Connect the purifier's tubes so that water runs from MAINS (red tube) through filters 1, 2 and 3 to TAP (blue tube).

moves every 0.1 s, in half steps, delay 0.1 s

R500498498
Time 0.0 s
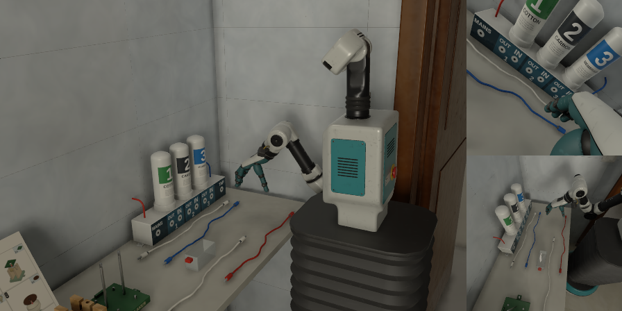C519 R512663646500600499413500549096t515488623i521606624m504606625r487607622l472604602e586673639

Rm500498500
Ri498500500m500481499r500489501l500498501
Ri496500500m500456485r500458494l502476507
Ri495500500m502445462r502437467l506446496
R501496496m502460457r503450448l507440468
Ri498500500m502483470l505462455
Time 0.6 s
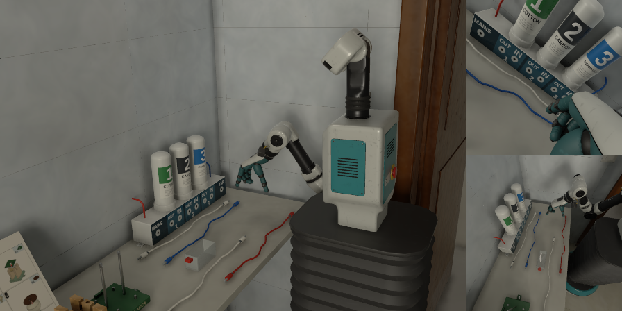C519 R512663646500600499413500549076t515488623i517605624m505552599r489549602l476561605e586673639

Rl501489465
Rm500499494l500500486
Rt500501500i500499500m500500495r500501495l500501494
R500496498t500512501i500489501
R500494498t500515501i500487501
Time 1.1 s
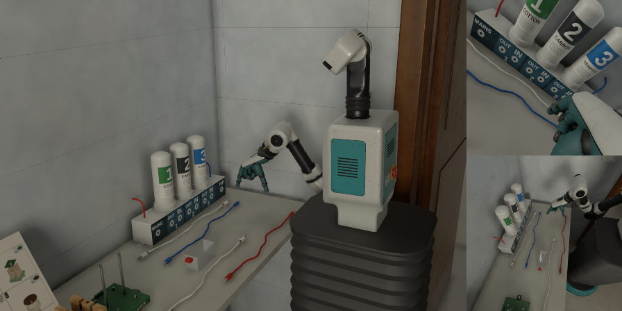C519 R512663646500600499413500549070t515489623i515604624m506543575r490540568l478538561e586673639

R500492498t500513499i500485495
Rt500511493i500486487
Rt500513484i500487483
Rt501510485i501490489
Rt501510489i501490495
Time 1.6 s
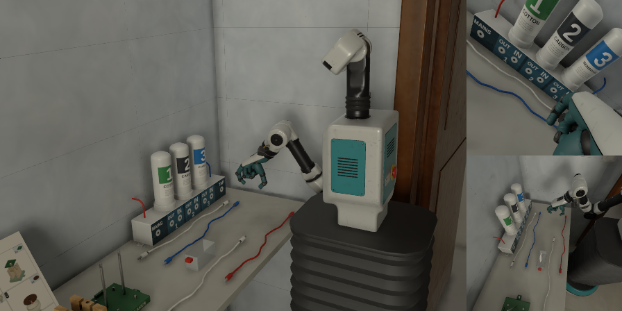C519 R512662646500600499413500549033t516513613i516578610m506543574r490540566l478539560e585673639

Rt501511496i501491499
Rt501511499i501495500
R501496496t501510500i501495500
R501496494t500505500i500497500
Rt500500498i501492497m500500499r500500498l500501499
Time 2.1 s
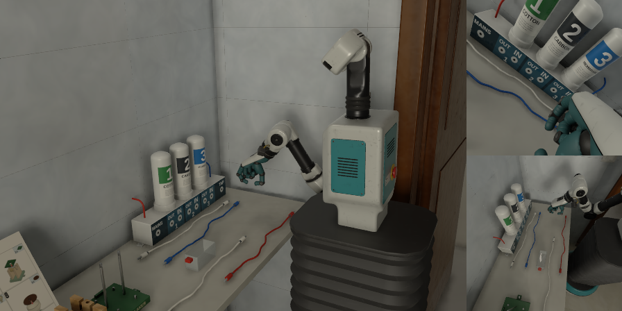C519 R512662646500600499413500549012t517528607i517567608m506543574r490540566l478539560e585673639

R499496496t500498500i500497500m501500500r500500499
Rt500501500m500500501
Rt501505499i501495499m500501500
R500496498t500502500i500499500m499500500r500500501l501500501
R500486498i500501500e503488503
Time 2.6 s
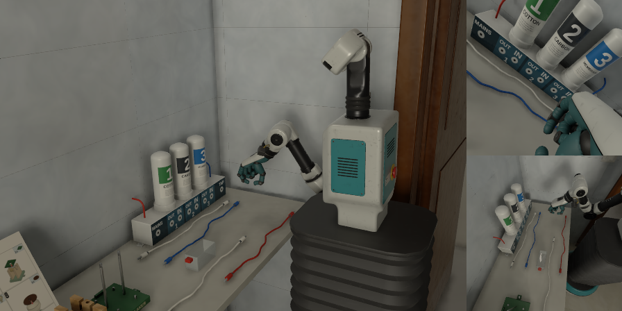C519 R512662646500600499413500549007t518531606i518561607m506544574r490540565l478539559e585673639

R501468498e505470503
R501448498e505452503
R501438498e503442503
R499438496e503442503
R499442496e503444503
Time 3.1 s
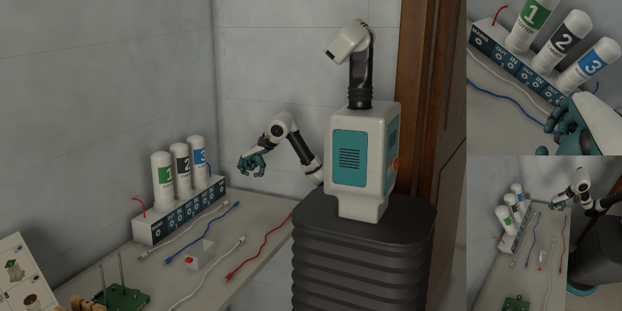C519 R512653646500600499413500549008t517530606i518563607m506543574r490540566l479539560e585665639

R500448498e506448501
R500452498e509450502
R500456498e512452499
R500466498e519456495
hold
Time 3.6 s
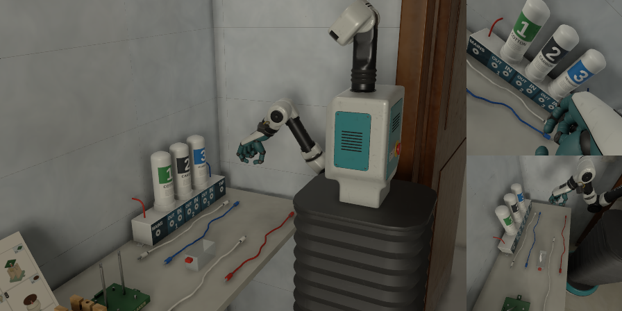C519 R512641646500600499413500549008t517530606i518563607m506543574r490540566l479539560e585653639

hold
hold
hold
hold
hold
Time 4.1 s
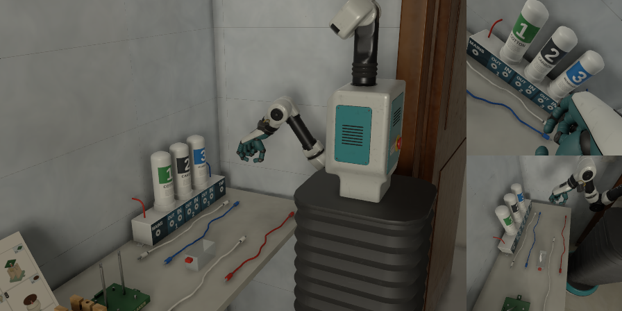C519 R512640646500600499413500549008t517530606i518563607m506543574r490540566l479539560e587650638

B499502505
B498506516
B495512533
B492518549
B490523561
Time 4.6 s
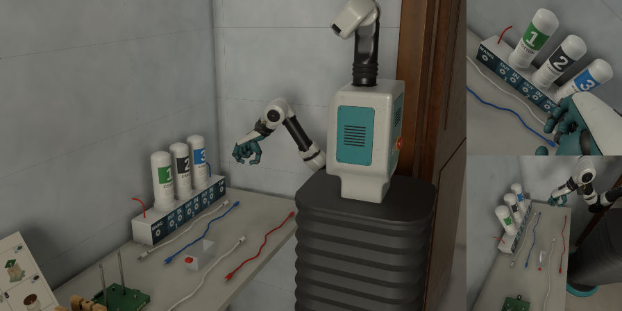C519 R507640639500600499410500544008t517530606i518563607m506543574r490540566l479539560e583650635

B489526569
B488528574
B488528574
B489526569
B490522559
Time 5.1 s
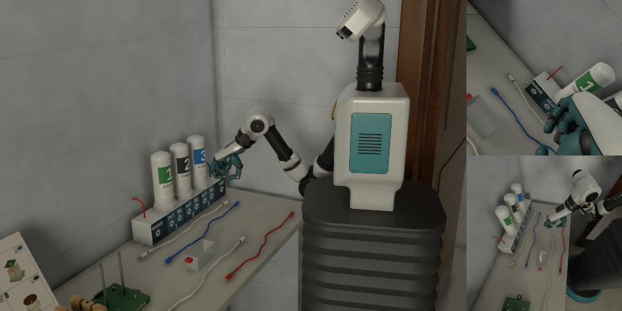C519 R489640601500600499402500520008t517530606i518563607m506543574r490540566l479539560e565650619

B492517546
B495511532
B498505515
hold
hold
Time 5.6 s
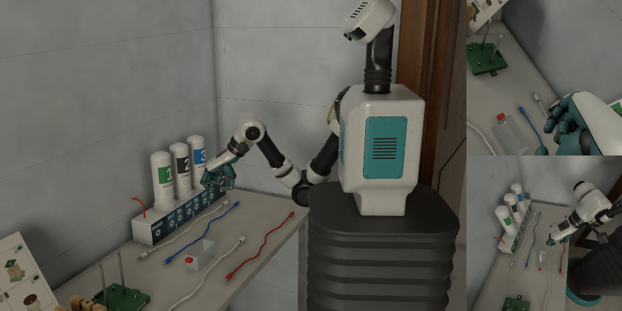C519 R485640582500600499400500508008t517530606i518563607m506543574r490540566l479539560e556650607

hold
hold
R502496491
hold
hold
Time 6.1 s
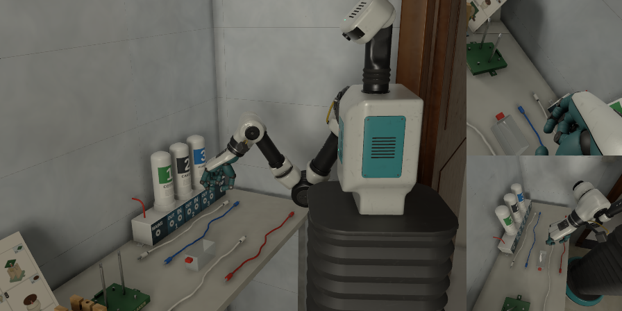C519 R485640583500600499400500508008t517530606i518563607m506543574r490540566l479539560e556650607

hold
hold
hold
R501498494498500500500
R500498490495502503500
R498498484491502504500
